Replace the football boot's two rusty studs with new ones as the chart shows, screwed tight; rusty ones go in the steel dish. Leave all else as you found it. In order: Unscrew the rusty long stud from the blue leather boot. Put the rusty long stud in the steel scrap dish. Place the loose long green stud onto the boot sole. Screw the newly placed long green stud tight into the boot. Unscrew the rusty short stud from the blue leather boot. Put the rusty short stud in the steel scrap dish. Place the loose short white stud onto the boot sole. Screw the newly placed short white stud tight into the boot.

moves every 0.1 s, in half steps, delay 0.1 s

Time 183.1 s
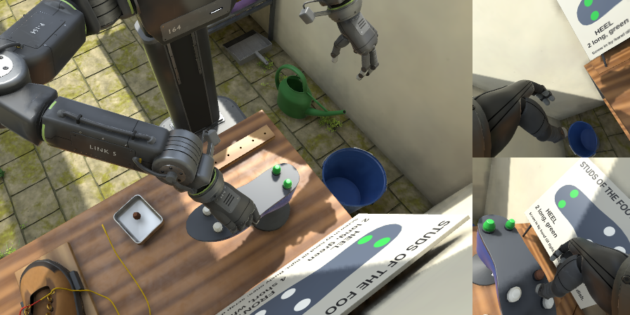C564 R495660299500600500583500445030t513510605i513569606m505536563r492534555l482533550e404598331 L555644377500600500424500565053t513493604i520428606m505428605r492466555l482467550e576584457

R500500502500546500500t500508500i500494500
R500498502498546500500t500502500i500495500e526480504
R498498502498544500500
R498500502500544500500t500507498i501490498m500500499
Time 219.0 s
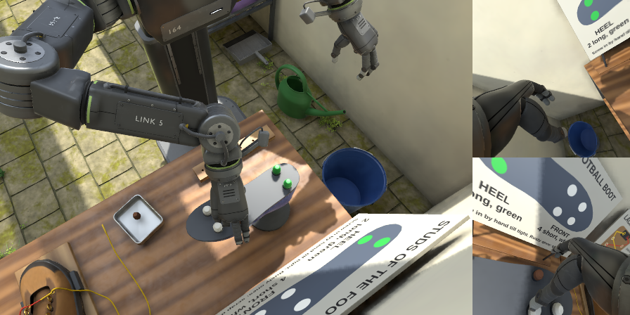C564 R494660298500600500516500401081t512490603i520589604m505588605r491534555l482533550e418593332 L556644376500600500424500565053t513493604i520428606m505428605r492466555l482467550e576584457

Rt500510501i500489501m500488500
Rt500513501i500487501m500489500
Rt500512500i500489500m500489500
Rt500511500i500489500m500488500
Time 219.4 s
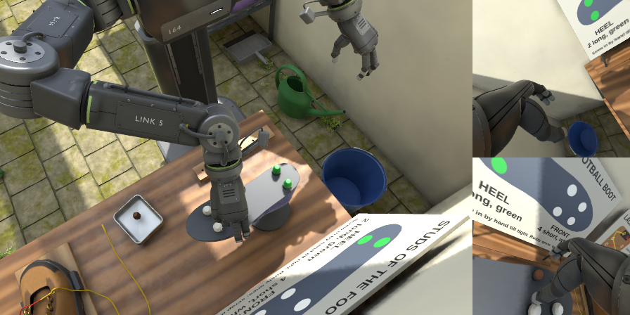C564 R494660298500600500516500401067t513499605i520579606m506579606r491533556l482533550e418593332 L556644376500600500424500565053t513493604i520428606m505428605r492466555l482467550e576584457

Rt500512500i500490500m500488500
Rt500513500i500489500m500488500
Rt500511500i500489500
Rt500508500i500494500m500494500
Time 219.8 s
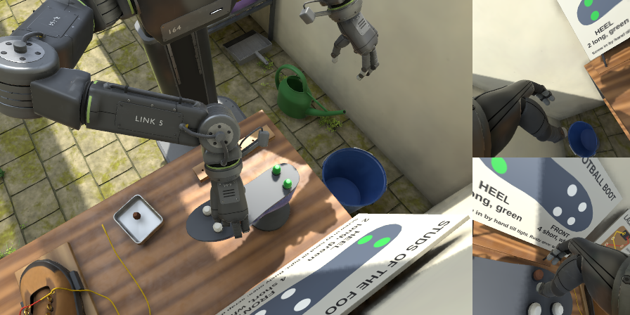C564 R494660298500600500516500401040t513513605i520566606m506565606r491533556l482533550e418593332 L556644376500600500424500565053t513493604i520428606m505428605r492466555l482467550e576584457

Rt500503500i500495500m500496500
Rt500503499i500496499m500497499
Rt501516496i499490498m499491497r500500498l500500498
R498506500t500501500i500500499m500499500r500501500l501500500
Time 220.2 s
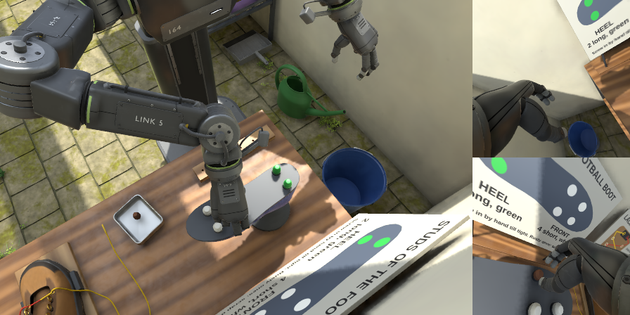C564 R494660298500600500516500401026t513520605i520558606m506558605r491533556l482533550e418593332 L556644376500600500424500565053t513493604i520428606m505428605r492466555l482467550e576584457

R498520500i500502501
R500528500r500500501l500500501
R500530502
R498524502m500501500
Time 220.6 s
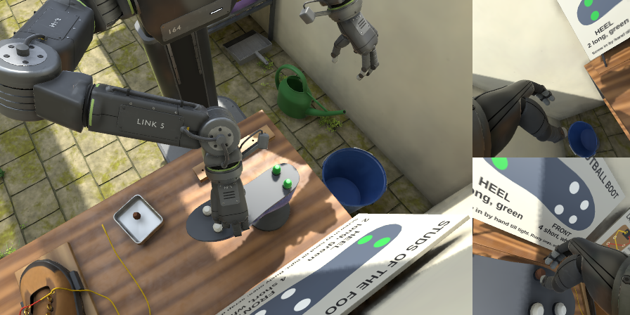C564 R494662298500600500516500401022t513522604i520557606m505557605r492534556l482533550e418595331 L556644377500600500424500565053t513493604i520428606m505428605r492466555l482467550e576584457

R498518502
R498510502500500500500
R498506502
hold
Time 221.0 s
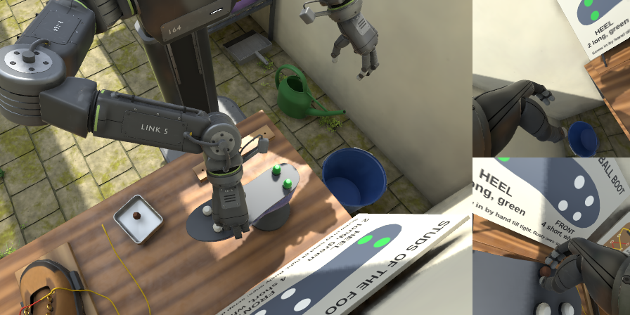C564 R495666298500600500516500401024t512521604i520557606m505558605r492534556l482533550e419597331 L556644376500600500424500565053t513493604i520428606m505428605r492466555l482467550e576584457

hold
hold
Rt500503500i500495500m500497500
Rt500505500i500493500m500495500
Rt500505500i500493499m500495500
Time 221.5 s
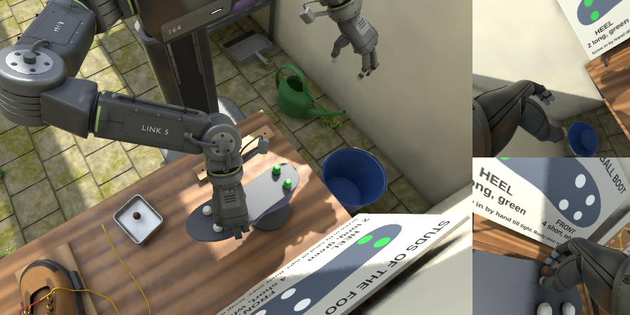C564 R495667298500600500516500401024t512521604i520557606m505558605r492534556l482533550e419597331 L556644376500600500424500565053t513493604i520428606m505428605r492466555l482467550e576584457

Rt500502500i500493499m500495500
Rt500499500i500498500m500495500
Rm500495500
Rm500494500
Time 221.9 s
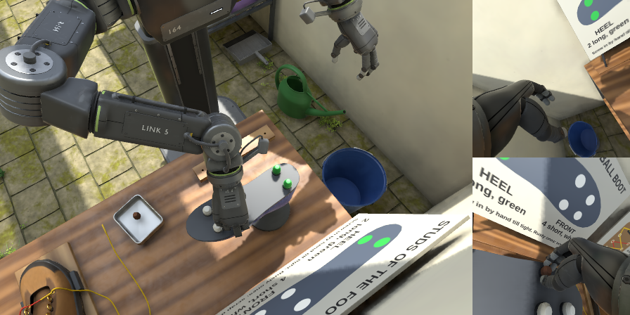C564 R495667298500600500516500401015t512523605i520551606m505551605r492534556l482533550e419597331 L556644376500600500424500565053t513493604i520428606m505428605r492466555l482467550e576584457

Rt500503499i500496499m500499499
Rt503525491i498486495m499489494r500500498l501500499
Rt506544475i495476488m498480486l501500498
Rt508547467i494473485m498477484r500500497
Rt507541475i494477488m499480487l501500498
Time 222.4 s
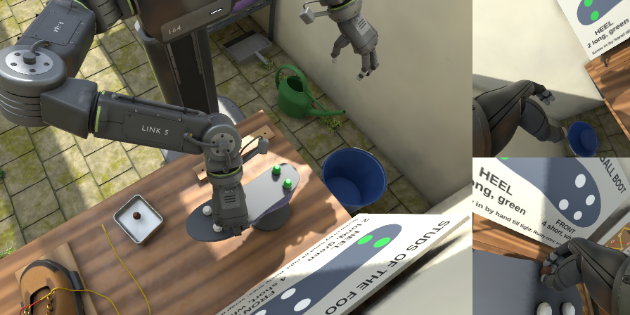C564 R494667298500600500516500401010t512526604i521549606m505548605r492534554l482533549e419597331 L556644376500600500424500565053t513493604i520428606m505428605r492466555l482467550e576584457

Rt507539476i494478488r500500498l501500498
R498498500500492500500t507538477m499480487r500500498
R498498500500476500500i494477488r500500498l500500498
R498498500500462500500t509542472i494475486m499478486r500500498l500500498
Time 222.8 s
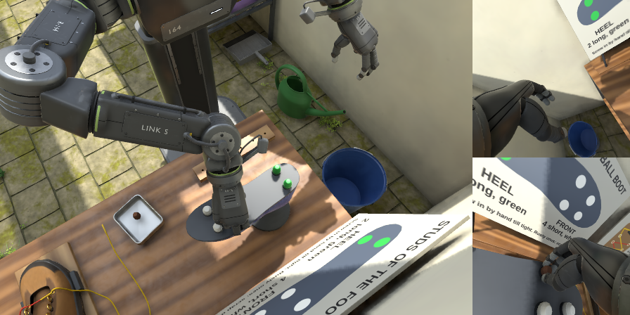C564 R494667298500600499517499401009t511527604i521549606m504548605r492533552l483533547e419597331 L556644377500600500424500565053t513493604i520428606m505428605r492466555l482467550e576584457

R500498500502456500500t509546466i493472483m499476483r500500498e470504499
R500498500502462500500t509548460i493469481m499475481r500500498l500500498
R502498502500476500500t507547463i493470482m499477483r500501498l500501498
Rt504543471i494473485m499481487r500501498
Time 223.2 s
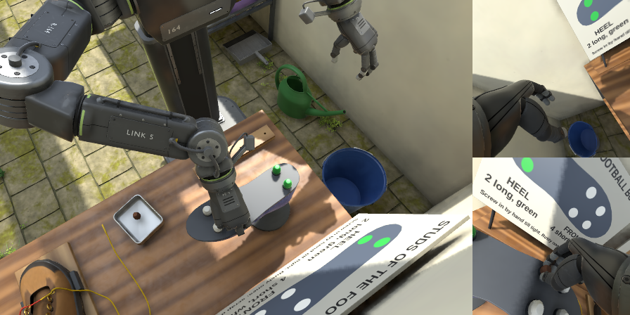C564 R494667298500600500540500409008t516527604i521550606m504546605r492533549l482533544e414598331 L555644376500600500424500565053t513493604i520428606m505428605r492466555l482467550e576584457

Rt504544469i494472484m499480486
Rt505547463i493469481m499478483r500501499l500501499
Rt505548460i493468479m499477482
R502498502502498500500i493468480m499477483
R502498502502484500500r499501499l500501500
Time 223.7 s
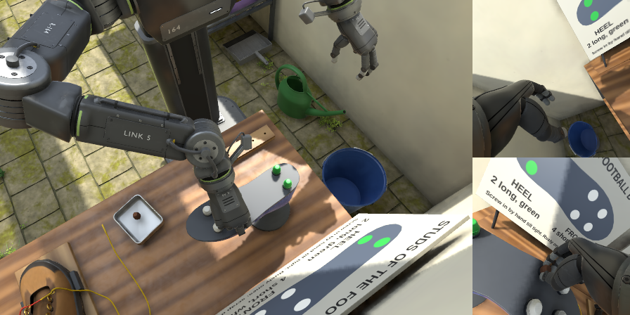C564 R494667298500600499543500410008t516527604i521550606m504546604r492535548l482534543e413598331 L555644376500600500424500565053t513493604i520428606m505428605r492466555l482467550e576584457

R502498502500472500500t505548461
R502498502500474498500
R502496502500484498500
hold
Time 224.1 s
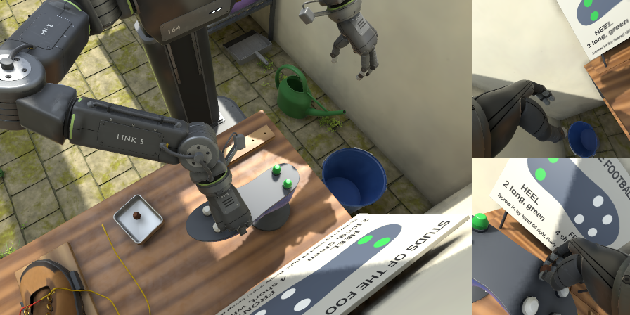C564 R494667298500600499553500415008t517527604i520550606m504544604r491536547l482535543e411599330 L555644376500600500424500565053t513493604i520428606m505428605r492466555l482467550e576584457

Ri493468479m499480484r500501500
hold
hold
R502498504502484500500
R504498504502470500500t501548460m499481485e492500501
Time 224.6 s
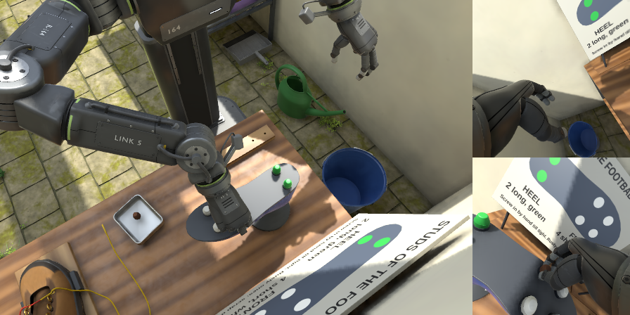C564 R494667298500600499556499417007t518527604i521550606m504544604r491536547l482535543e410599330 L555644376500600500424500565053t513493604i520428606m505428605r492466555l482467550e576584457

R504496504500472500500
hold
hold
Rt500547462m499482487
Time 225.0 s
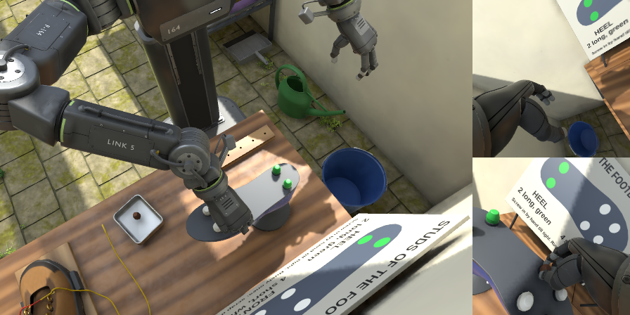C564 R494667298500600499566499425007t518528603i521551606m504543604r491536547l482535543e408599331 L555644376500600500424500565053t513493604i520428606m505428605r492466555l482467550e576584457

hold
hold
R504498504502484500500
R504498504502468500500
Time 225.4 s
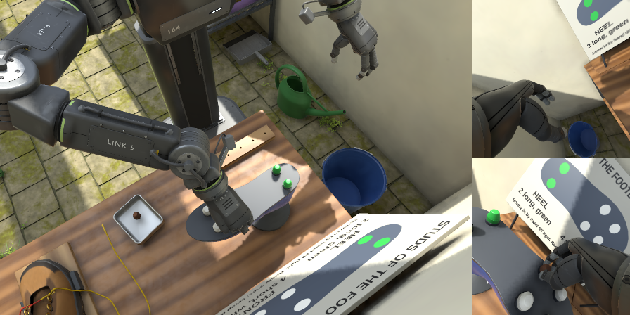C564 R494667298500600499567499425007t518528604i521551606m504543604r491536547l482535543e408599331 L555644376500600500424500565053t513493604i520428606m505428605r492466555l482467550e576584457

R504498504502456500500
R504496504500456500500
R504496504500468500500
Rt516543463i490466480m498479484
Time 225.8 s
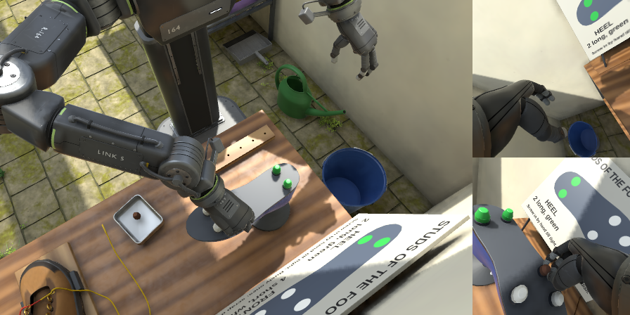C564 R495666297501600500582499443000t505540598i521549605m505543603r491536547l482535543e406601330 L555644376500600500424500565053t513493604i520428606m505428605r492466555l482467550e576584457

Rt516534470i492470482
Rt516533471i493476485
Rt515533470i493477485m497473482
Rt511528473i492476484m496468476
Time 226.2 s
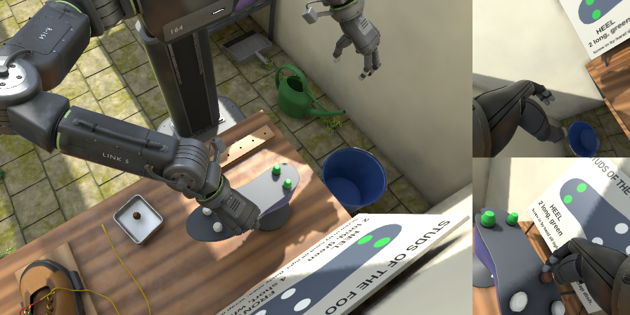C564 R497666299500600500585500448000t510552594i519539603m506548607r491536547l482535543e406601330 L557644377500600499424500564053t513493604i520428606m505428605r492466555l482467550e576584457

Rt510524477
hold
Rt509521479
Rt509521480i492478484m496469477
